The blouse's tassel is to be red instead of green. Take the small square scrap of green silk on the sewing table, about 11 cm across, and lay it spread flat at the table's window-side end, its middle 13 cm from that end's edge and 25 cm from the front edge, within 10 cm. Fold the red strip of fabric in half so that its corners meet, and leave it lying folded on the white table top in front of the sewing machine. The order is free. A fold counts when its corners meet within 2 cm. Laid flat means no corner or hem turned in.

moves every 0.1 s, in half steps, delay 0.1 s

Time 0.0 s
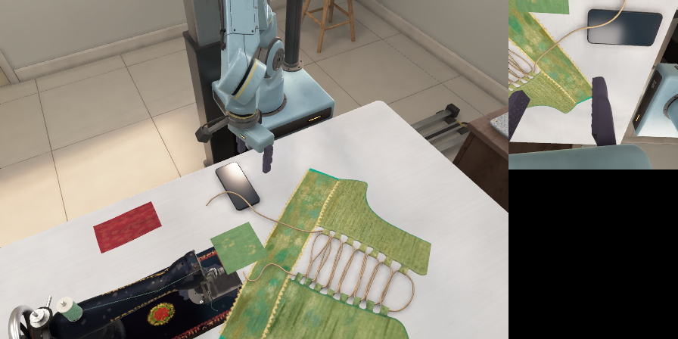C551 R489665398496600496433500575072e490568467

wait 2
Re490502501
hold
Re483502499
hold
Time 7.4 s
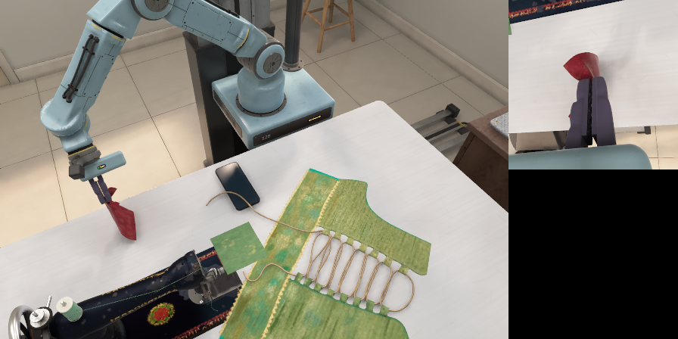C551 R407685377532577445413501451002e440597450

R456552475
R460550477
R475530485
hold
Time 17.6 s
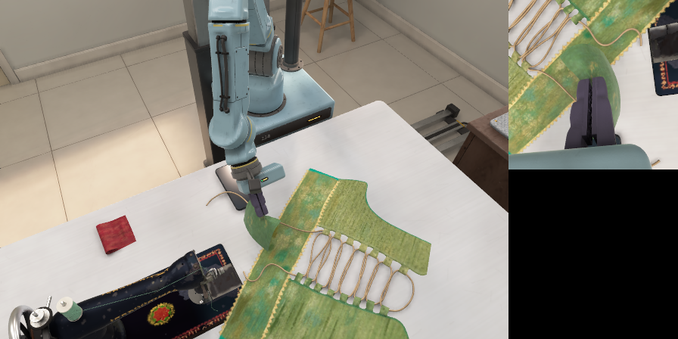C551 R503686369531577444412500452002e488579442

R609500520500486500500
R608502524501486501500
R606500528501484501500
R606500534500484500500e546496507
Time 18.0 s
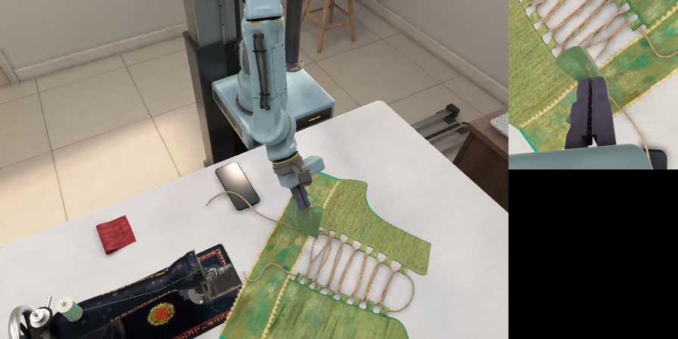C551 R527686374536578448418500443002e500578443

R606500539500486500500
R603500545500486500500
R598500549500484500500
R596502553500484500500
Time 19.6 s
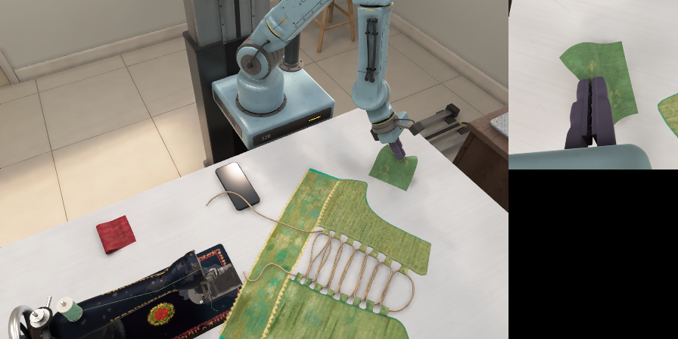C551 R597700423550578463440500420002e554583465

R536542551e570538553
R528540537
R519540524
R509538513
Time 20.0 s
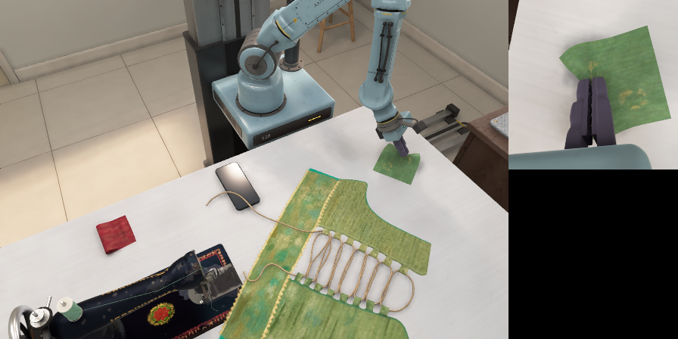C551 R604710433550578463440500420002e569591475

R505532509
R503520503
hold
hold
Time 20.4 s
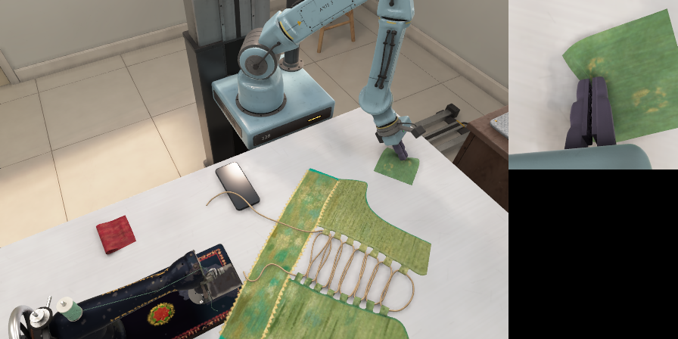C551 R606715434550578463440500420002e575597476

R499506501500500500513
R500506500500500500529
hold
hold
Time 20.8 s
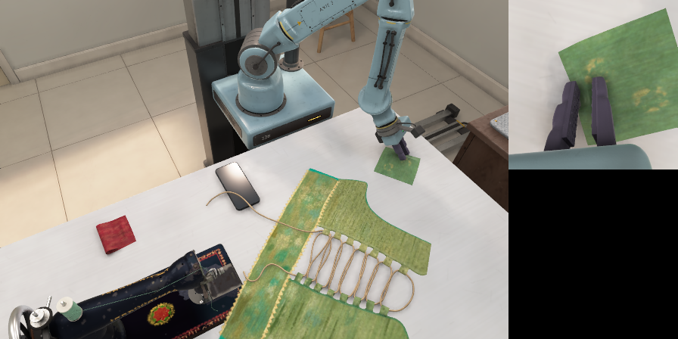C551 R606715434551578462440500420021e575597476

hold
R497502500
R497484500
R500462500501500501513
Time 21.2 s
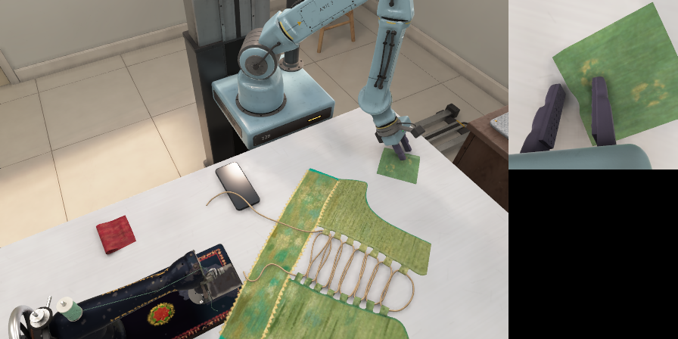C551 R605715434550578463440500420031e575597476

R497442503
R491430505500500500527
R488426508
R490422509500500500520
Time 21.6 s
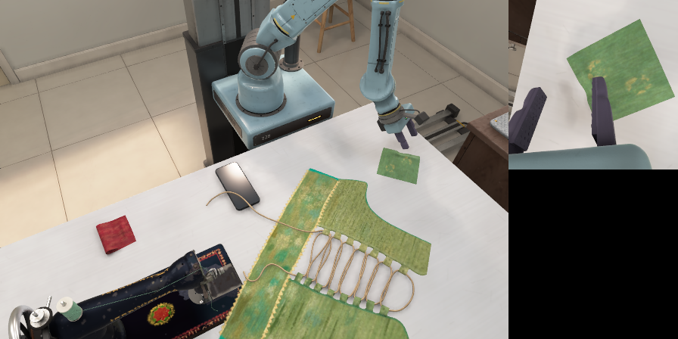C551 R604701435550578463440500420058e565587479

R488420511
R487424509e429454535
R491454505e458474525
hold
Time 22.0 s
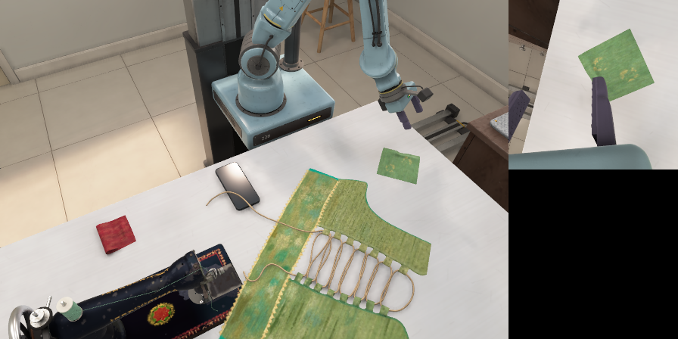C551 R601685437551578463440500420072e549575486

R501500499
hold
hold
hold
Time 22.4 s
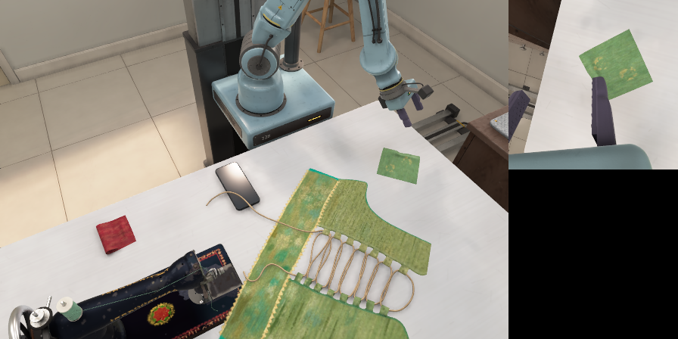C551 R601684437550578463440500420072e547574487

hold
hold
hold
hold
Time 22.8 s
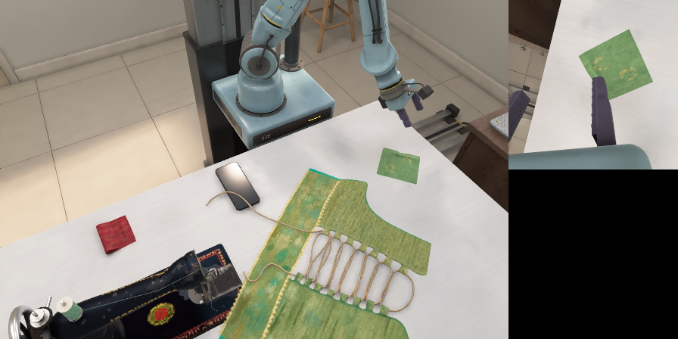C551 R601684437550578463440500420072e547574487

hold
hold
